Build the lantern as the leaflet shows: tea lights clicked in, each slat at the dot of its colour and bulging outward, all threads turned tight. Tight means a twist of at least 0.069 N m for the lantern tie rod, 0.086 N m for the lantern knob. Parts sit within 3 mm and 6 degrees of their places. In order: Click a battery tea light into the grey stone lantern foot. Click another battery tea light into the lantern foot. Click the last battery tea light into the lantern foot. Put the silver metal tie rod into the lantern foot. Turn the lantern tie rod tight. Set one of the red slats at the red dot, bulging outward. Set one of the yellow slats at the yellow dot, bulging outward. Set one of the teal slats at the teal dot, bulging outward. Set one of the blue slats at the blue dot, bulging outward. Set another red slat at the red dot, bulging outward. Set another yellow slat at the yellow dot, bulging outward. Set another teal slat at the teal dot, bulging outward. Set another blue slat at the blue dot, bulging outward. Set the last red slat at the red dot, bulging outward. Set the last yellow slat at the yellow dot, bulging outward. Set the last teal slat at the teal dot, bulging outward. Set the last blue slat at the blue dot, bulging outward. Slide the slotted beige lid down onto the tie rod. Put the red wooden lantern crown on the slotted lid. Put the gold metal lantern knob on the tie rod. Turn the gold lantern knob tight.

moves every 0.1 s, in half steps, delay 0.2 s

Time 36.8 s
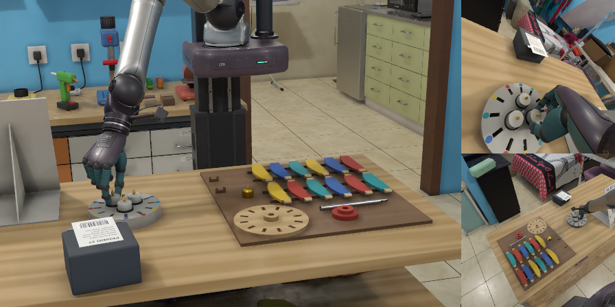C518 R437631583500600500462500407013t515527624i516566625m507545562r490542556l478542551e460513665

R502528503
R502528503
Rt504518495r500501500
R500516504t502519495
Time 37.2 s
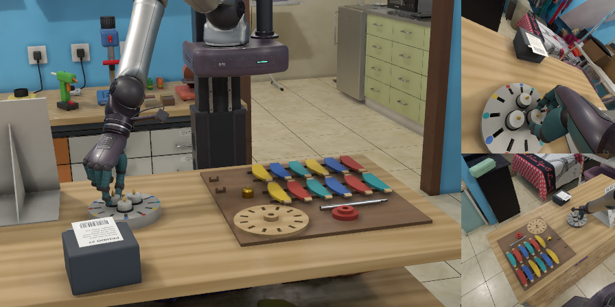C518 R437632583500600499462499407013t514527624i516565625m507545562r490542556l478542551e461514664

R500508504
R500500504
R500496504
R502496503
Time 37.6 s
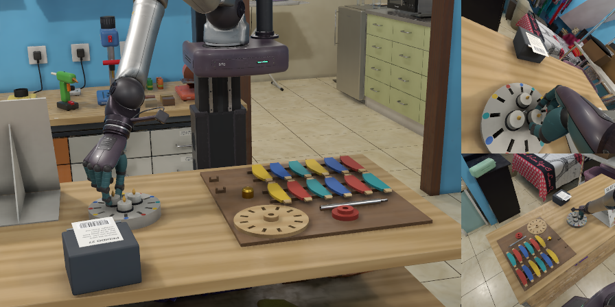C518 R437632583500600499462499407014t515526624i516565625m507545562r490543556l478542551e460513665

R502496503
hold
hold
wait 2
R503496505
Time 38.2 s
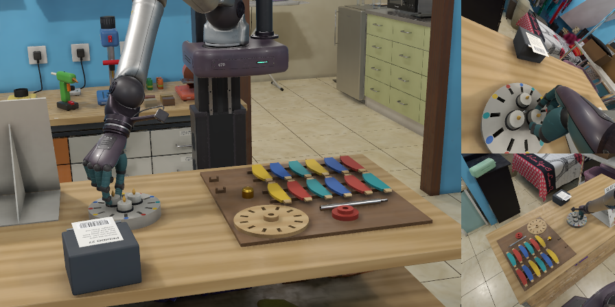C518 R437632583500600500462500407013t515527624i516566625m507545562r490543556l478542551e460513665

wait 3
Rt501513497i501486496
Rt500504499i500495499
Rt500499500i500501500
Rt501497500i501503500
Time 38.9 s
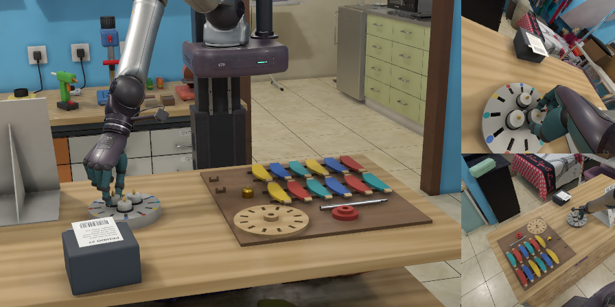C518 R437631583500600500462500407014t514527624i515567625m507545562r490543556l478542551e460512665

Rt501495500i501504500
Rt500490500i500509500m500499505r500498503l501498503
Rt500492500m500499506r500497504l500499503
Rt500495500i499505500m499500506r500499505l501498506
Ri500501500m499500506r500499503l500499503
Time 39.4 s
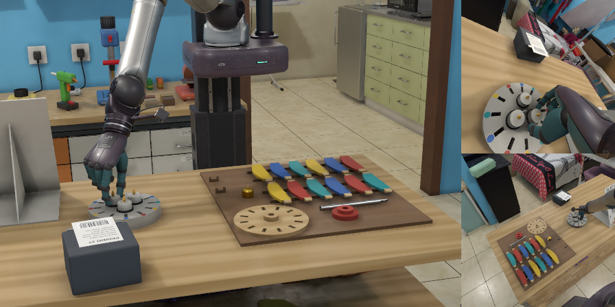C518 R437631583500600500462500407022t515522624i516572625m507544563r490542557l478542551e460512665

R501498502m500500506r500500502
Rr500500502l500500502
Rm500500502r500500502
Rr500500502
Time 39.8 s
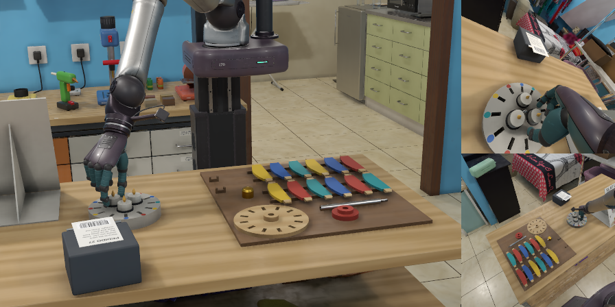C518 R437631583500600500462500407029t515517624i515577625m506544572r490540562l478540556e460512665

R501496502r500500502l501500502
R501492502r500500502
R501486502r500500502
R502484503
R502486503
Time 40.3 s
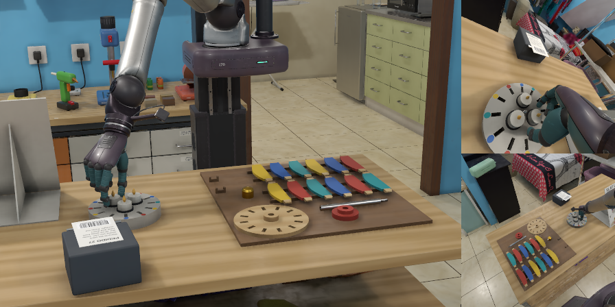C518 R437631583500600500462500407029t515516624i515577625m506544574r490540565l479540559e460512666

hold
hold
R501498502
hold
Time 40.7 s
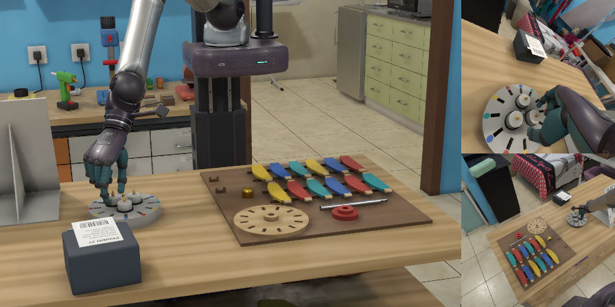C518 R437629583500600500462500407029t515516624i515577625m506544574r490540566l479540559e460511666

hold
Rt500499500i499501500
Rt500493501i499508501
Rt500483502i499518501
Rt500476499i500521499
Rt501479497i501519497
hold
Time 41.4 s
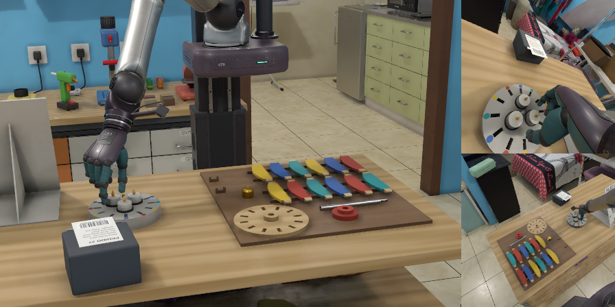C518 R437629583500600500462500407048t515504626i514591627m506544574r490540566l479540559e459511666

hold
hold
Ri500501500
hold
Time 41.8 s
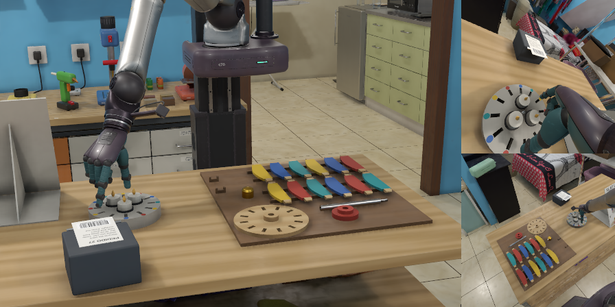C518 R437629583500600500462500407072t516488623i515606624m506544574r490540566l479540559e459511666

R504484502t500515502i500484501
R506452501t500516501i500488502
R528426499500496500500i500488500
R568416495500490500500i500496499
R612430491500484500500t499502500i500498500
R648458487500480500500t498501499i500499499
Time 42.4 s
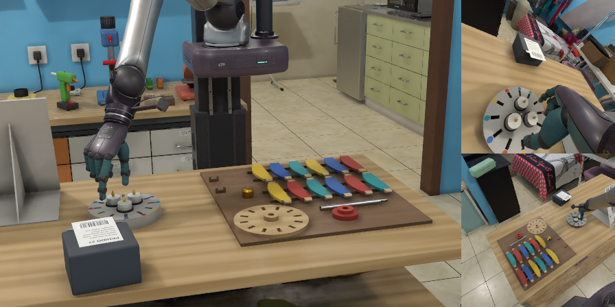C518 R439622583500600500463500407049t516504624i515591625m506544574r490540566l479540559e459505670

R664484486500478500500e597470474
R670500485500478500500t500500499
R670504485500478500500
R670506485500478500500t501499500
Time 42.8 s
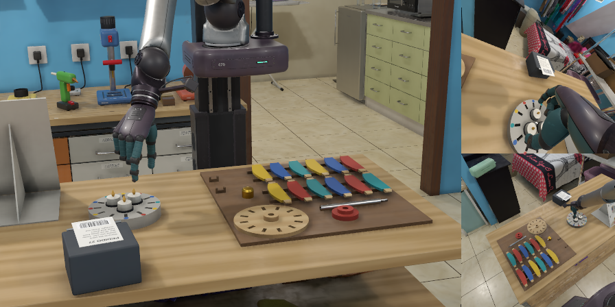C518 R458616581500600500471500404046t514505623i515589624m506544574r490540566l479540559e470499668

R671508486500478500500
R671508486500478500500
R671508486500478500500
R670508485500478500500e579518486
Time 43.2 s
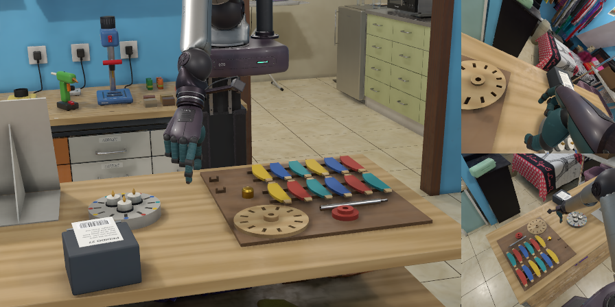C518 R485617579500600500483500401047t515504623i515589624m506544574r490540566l479540559e488498664

R670508485500478500500e569524485
R670508485500478500500e560528486
R670506485500478500500e556534484
R670508485499478498500e553540483
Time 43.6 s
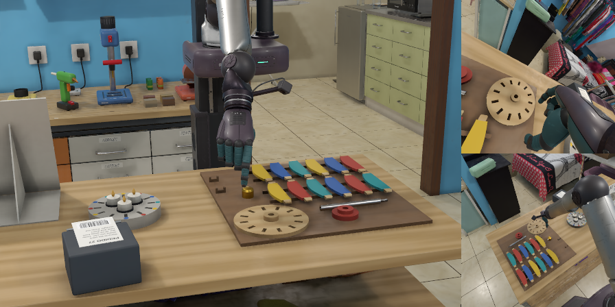C518 R516618576500600500497500400047t515504623i515589624m506544574r490540566l479540559e504501661

R670506485499478498500e550546482
R668508486499478498500e549554481
R667508484500478500500e551562480
R667510484500478500500e553572479
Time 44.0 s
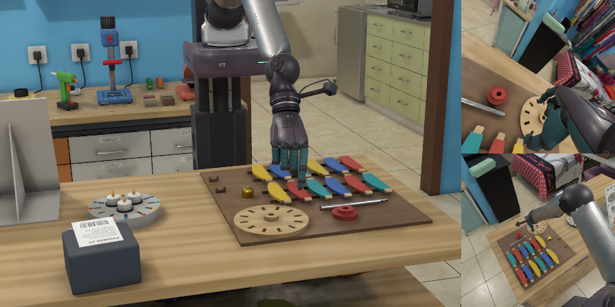C518 R539620574500600500508500400047t515504623i515589624m506544574r490540566l479540559e510506660

R657516486500480500500e555578482
R630526489499484498500e551580484
R593528493e539570487
R552520496e525546494
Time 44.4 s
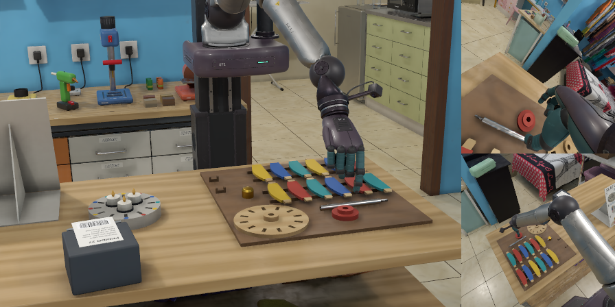C518 R566622571500600501520501402047t515504623i515589624m506544574r490540566l479540559e519516657

hold
hold
R499500503
hold
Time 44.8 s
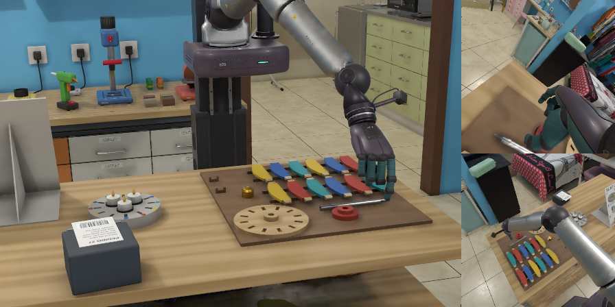C518 R579625570500600500524500403047t515504623i515589624m506544574r490540566l479540559e524524655

R498500504500498500500
R496510517
R494526532
R495542541
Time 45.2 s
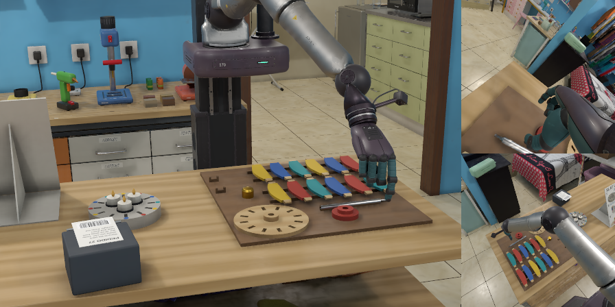C518 R579626570500600500524500403047t515504623i515589624m506544574r490540566l479540559e524524655

R495552541
R495550529
R496542517
R497526499
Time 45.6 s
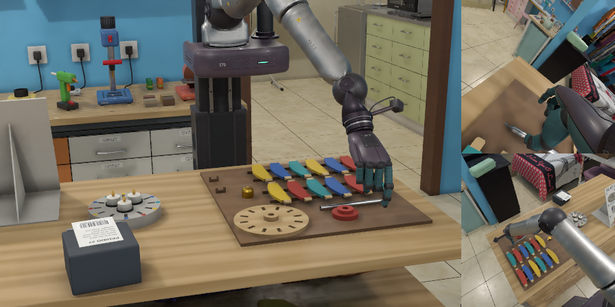C518 R578633577500600500525500403047t515504623i515589624m506544574r490540566l479540559e528524657

R501512490
R503504482
R503500482t499500500
R502496485t498500500
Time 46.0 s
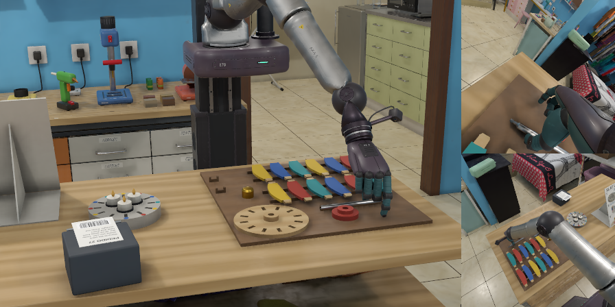C518 R578637576500600500524500403047t515504623i515589624m506544574r490540566l479540559e529527656

R499494491t498501500
R498484497t500501500
R497476502
R497474502
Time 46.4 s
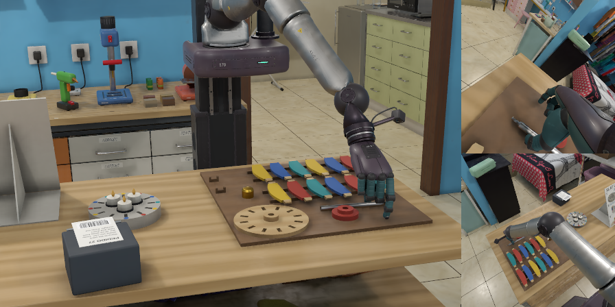C518 R579636573500600500524500403047t513504623i515589624m506544574r490540566l479540559e528529655

Rt501500500
hold
hold
hold
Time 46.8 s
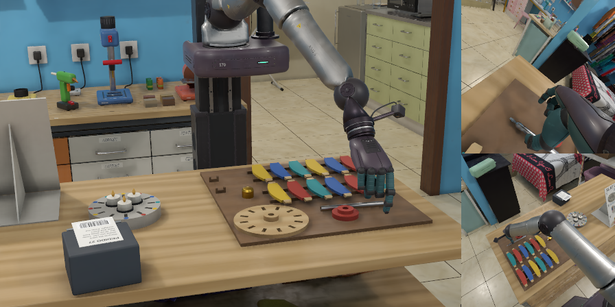C518 R579634574500600500524500403047t515505623i515589624m506544574r490540566l479540559e527527656

hold
hold
R497498502
R496498500
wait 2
R497498502
hold
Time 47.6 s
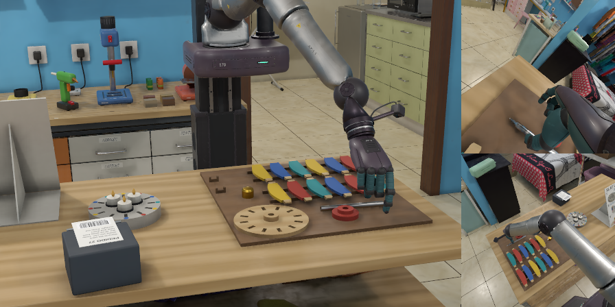C518 R579633573500600500524500403047t515505623i515589624m506544574r490540566l479540559e527527656

hold
R502486499t501504496i500493490
R506478494t501510488i501488483
R514476484t501511484i501490485
R518484479t500510488i501491493
R514492484t501510494i501490499
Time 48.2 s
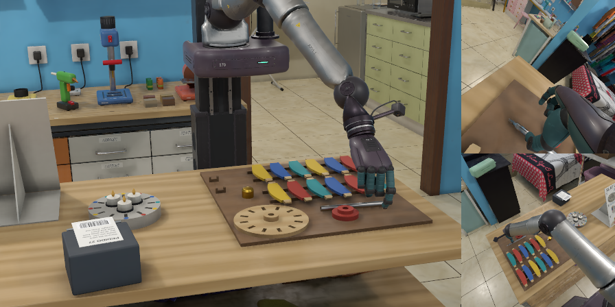C518 R579632573500600500524500403037t516510619i516580615m506544574r490540566l479540559e527526656

Rt501510498i501495500
R501496497t501503499i501495500
hold
R498498501t500499500
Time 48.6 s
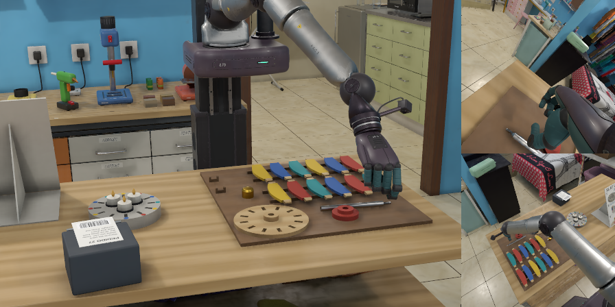C518 R582630570500600500524500403017t517524607i517569608m506544574r490540566l479540559e527529655

Rt500502500
Rt500503500
R498502508500502500500t500500499i500498500
R497514528500510500500t500502499i500496498m500500499r500500499l500500499
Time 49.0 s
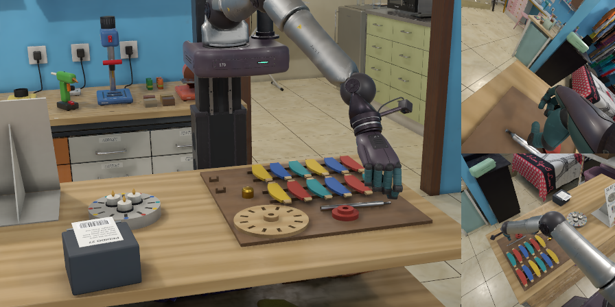C518 R582630570500600500524500403016t517524606i518567608m506544574r490540566l479540559e527530655

R493530549500516500500t500500501i500499500m500500501r500499500l500499500e540480518
R491544565500516500500t500503500i500498499m500500499r500500499e551478525
R490550563498512501500t500501501i499502501m500500501r500500501e554488525
R490546544e542502518
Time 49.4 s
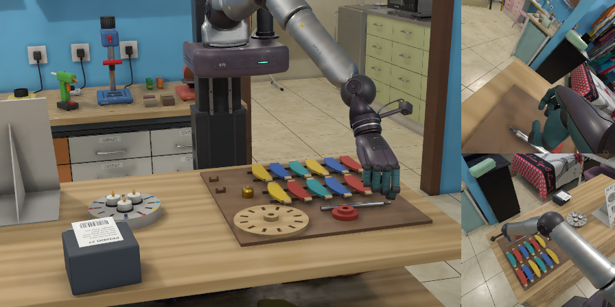C518 R581633574500600500519500402013t517526606i518565607m506543574r490540566l479539559e532527657

R493540526
R495524510500502500500i500501500
hold
hold
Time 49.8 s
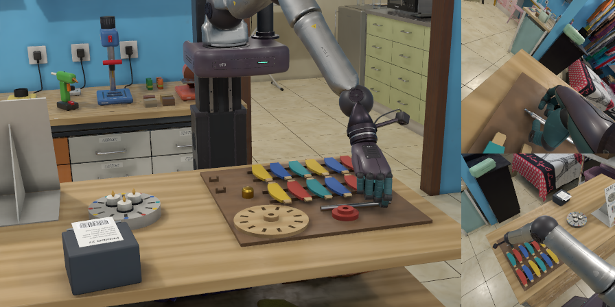C518 R580641581500600500515500401013t517527607i517566608m506543574r490540566l479539560e537527660

R498500504
hold
hold
R498498501t501500499
R498496501
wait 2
Rt500504501i501495501
hold
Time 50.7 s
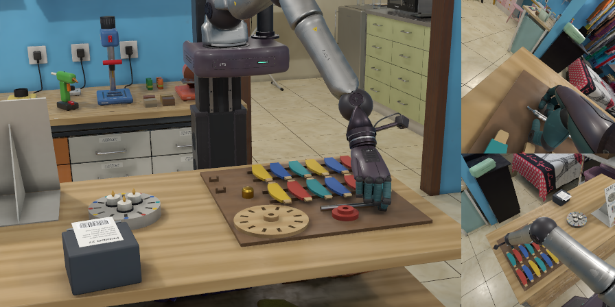C518 R580641581500600500515500401013t518527606i517567608m506543574r490540566l479539560e537527660

Ri500495500
Rt499502500i500494500
Ri500494500
Rt500502500i501494500
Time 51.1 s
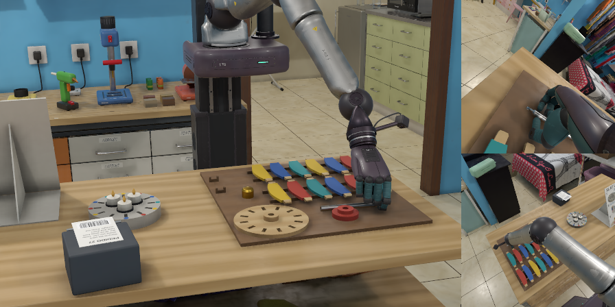C518 R580641581500600500515500401006t518531607i518562608m506543574r490540566l479539560e537527660

Rt500503500i501494500
Rt500500499i500499499
Rt500502498i500497498m500500499r500500499l500501499
Rt501505497i501495496m500500497r500500497l501500497
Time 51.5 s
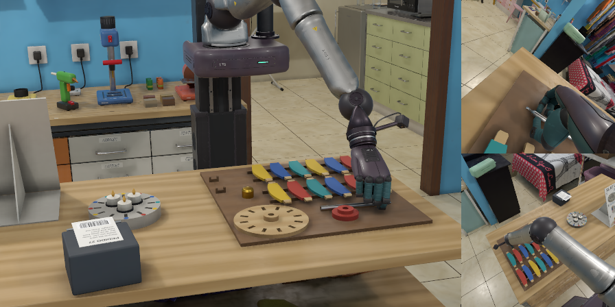C518 R580641581500600500515500401002t517532607i519556609m506543574r490540566l479539560e537527660

R497494502499500498500t501507497i501494496
R496478500499502491500m500500497r500500497l501501497
R496456498497504481500t500507497i501493497m500500497r500500497l501501497
R490434492494508461500m500500497
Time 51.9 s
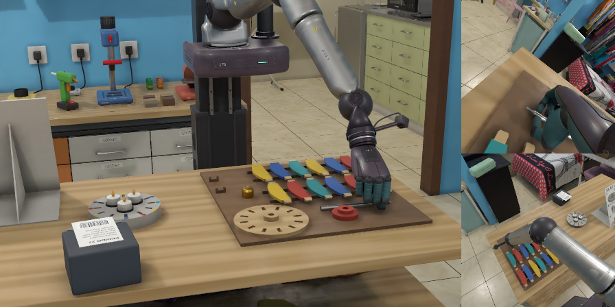C518 R580641581501600500515500401001t518534606i519556608m506543571r490540563l479539557e537526660

R485422491494512445500m500500497r500500497l500500498
R477416491494514430500
R470412490494516426500t501506497i502492496m500500497r500501497l500500498
R461412487492518424500
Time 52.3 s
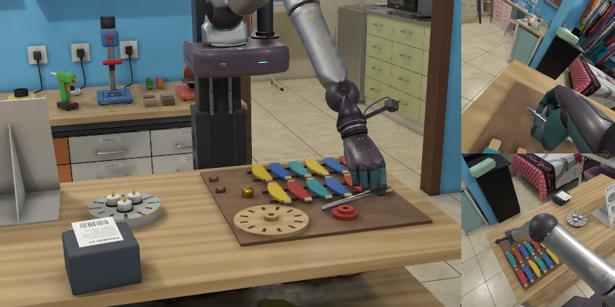C518 R580632579521598497510495401000t517534606i519556608m506544568r490540560l479540554e538520663

R452414483491518423500m500500497r500501498l500501498
R441428485490518424500
R436440488490518424500m500501498r500501498
R434452492490516424500
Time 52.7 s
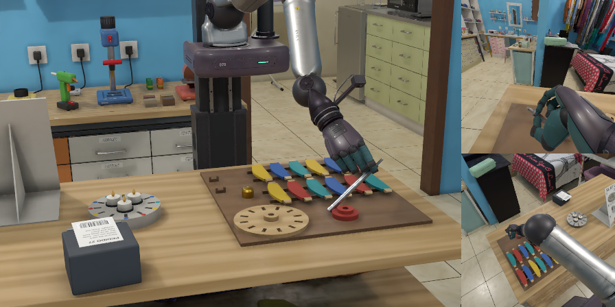C518 R576618577558581490497490401000t518534606i520555609m506544565r490541558l479540552e542514667

R429460495490516424500
R423470499491516423500m500501499r499502499l500501500
R421476502491516423500
R417486507491516423500e420566456
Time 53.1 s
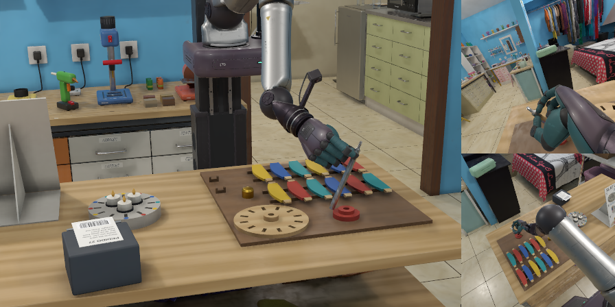C518 R567609575584550480483489402001t518534606i520555609m506545563r490542556l478541551e531515661

R417494507491516425500
R424506508492516432500
R436514507491514442500
R458514508494508461500
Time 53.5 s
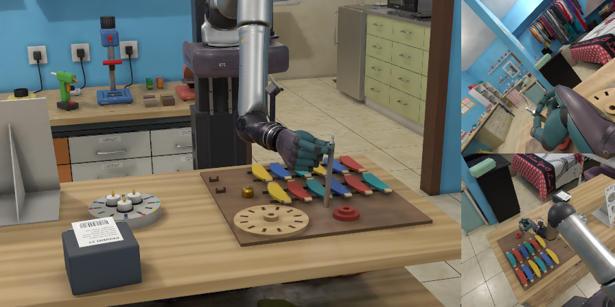C518 R553606575595507470470496405001t517534606i520555609m506545563r490543556l478542551e515527652

R475508506496504479500
hold
hold
hold
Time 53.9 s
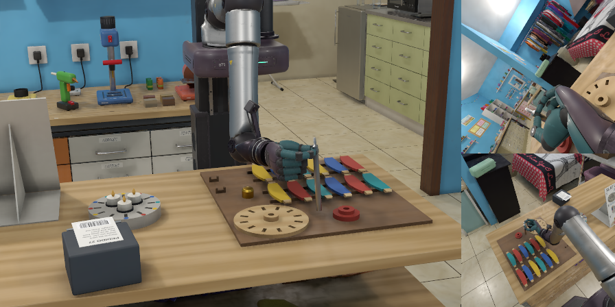C518 R548607575594490466466500406001t517534606i520555609m506545563r490543556l478542551e510534650

hold
hold
R499500503
R499502503
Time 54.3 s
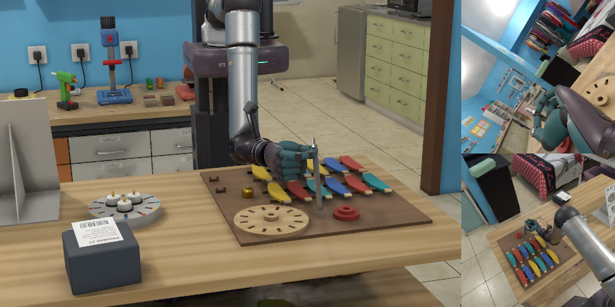C518 R548607575594490466466500406001t517534606i520555609m506545563r490543556l478542551e510534650

R499506503
R498506501
R498508501
R498506501t502506497i500492495
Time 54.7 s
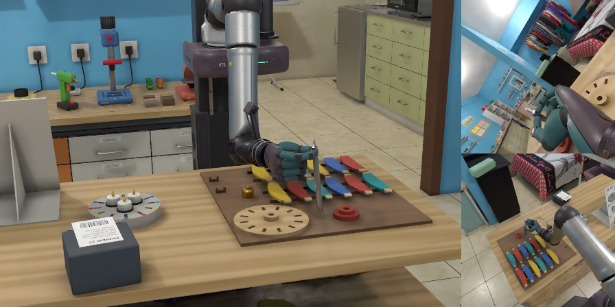C518 R548608575594490466466500406001t517534606i520555609m506545563r490543556l478542551e510535650

R498508501
R499506503
R499508503
R499498503
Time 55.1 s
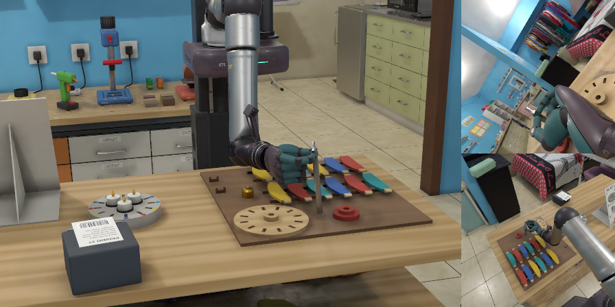C518 R548609575594489466466500406001t518534606i519555609m506545563r490543556l478542551e510536650

hold
hold
hold
hold
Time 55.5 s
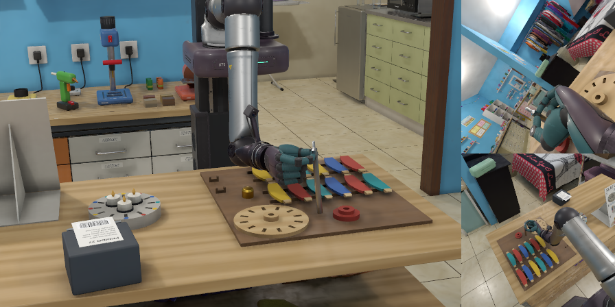C518 R548609575594490466466500406001t518534606i519555609m506545563r490543556l478542551e510536650

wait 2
R498500501501500502500
R498500501506500517500
R498500501514500536500
R499498503520500551500
R498498504523500559500
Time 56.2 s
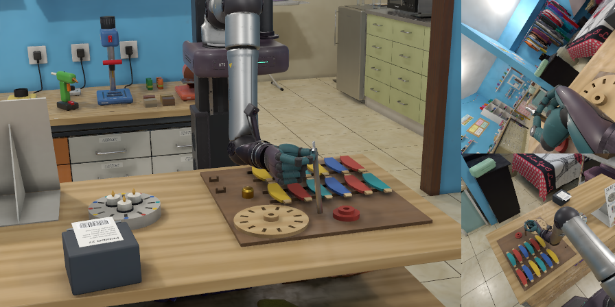C518 R548609575594494466466500406001t518534606i519555609m506545563r490543556l478542551e510535650

R498498504523500559500
R497498502524500561500
R497498502524500561500
R499496503524500561500
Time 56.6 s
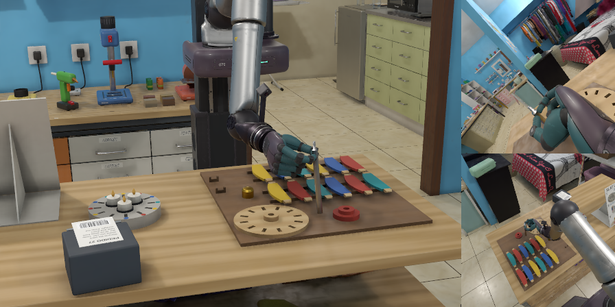C518 R547611575590531468466500406002t519534606i518556609m506545563r490543556l478542551e517519655

R499496503521500560500e559438545
R499496503521500560500
R499498503521502560500
R499498503524502561500
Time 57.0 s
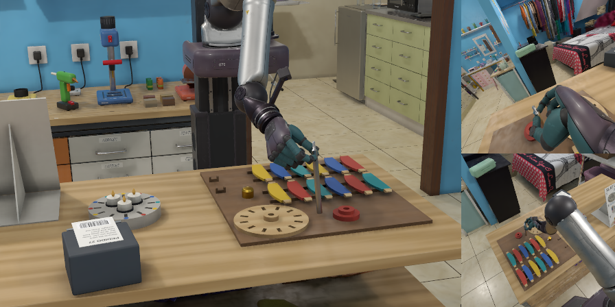C518 R547611576574562474467500406002t519534606i518556609m506545563r490543556l478542551e525508662

R501498502524502561500
R501498502524500561500t500506498i502491494
R500496500522500562500
R500496500522500557500
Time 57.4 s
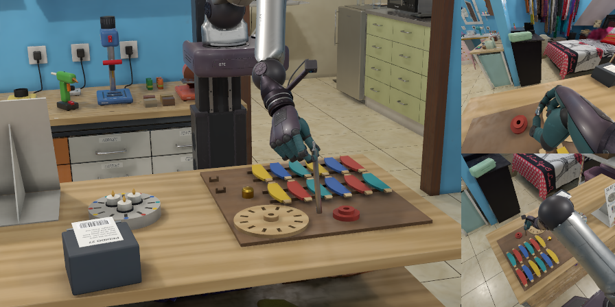C518 R546612576549585482466500406002t519534606i518556609m506545563r490543556l478542551e530501668

R500496500515500543500
hold
hold
hold
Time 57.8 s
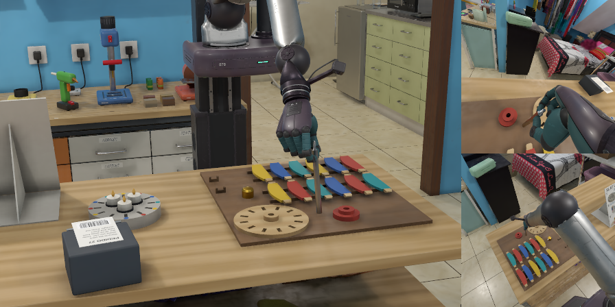C518 R545612576527596490466500406002t518534607i519556608m506545563r490543556l478542551e528499668

hold
hold
R498494501
R497486502
R491460501
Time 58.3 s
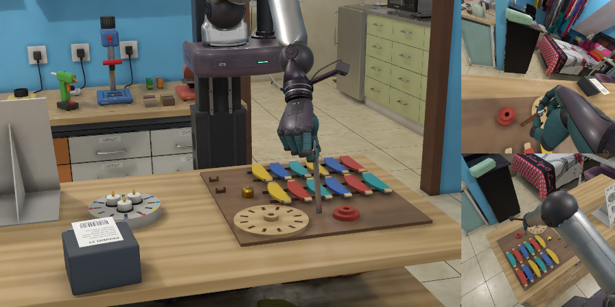C518 R545612576524597491466500406002t518533607i519556608m506545563r490543556l478542551e528499668

R479432501500502500500
R444420497
R405426496
R370450492500502500500
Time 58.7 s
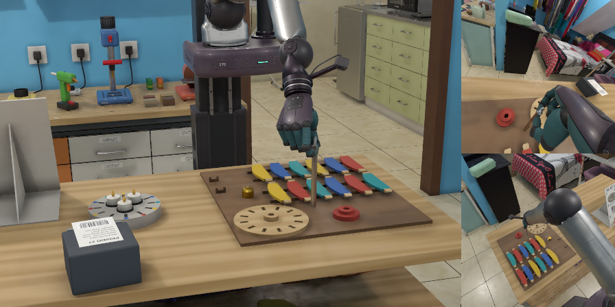C518 R544606576524597491466500406002t518534607i519556608m506545563r490543556l478542551e522494670

R353468491
R345482491498502501500e377490497
R343488491e371498498
R341492492
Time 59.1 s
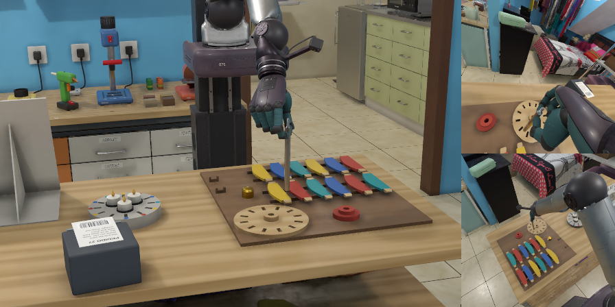C518 R525598574524597491465500406002t518533607i519556608m506545563r490543556l478542551e505489670

R341492492499502498500
R341492492499502498500
R343492491497502499500
R343492491497502499500
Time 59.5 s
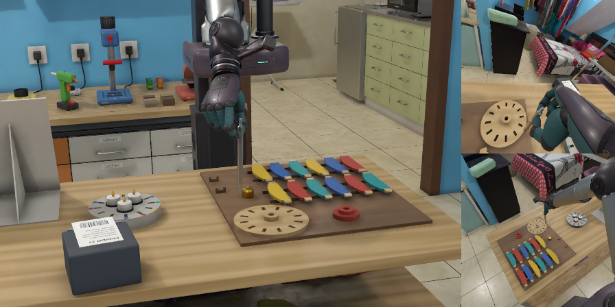C518 R503597572524597490464499407002t518534607i519556608m506545563r490543556l478542551e489489670

R344492492
R344492492497504499500e365554533
R344492492t500506497
R343490491
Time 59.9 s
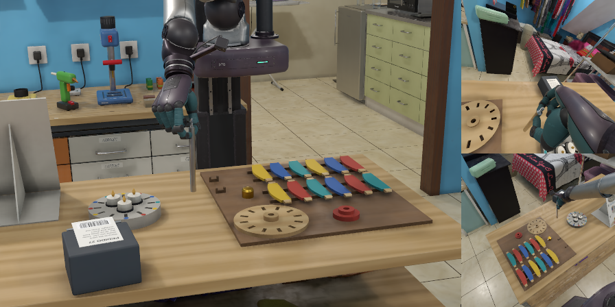C518 R478596570524596489463498407002t518534607i519556608m506545563r490543556l478542551e467494673

R343490491498502501500
R344492492498502501500
R346494493498502501500
R362498495
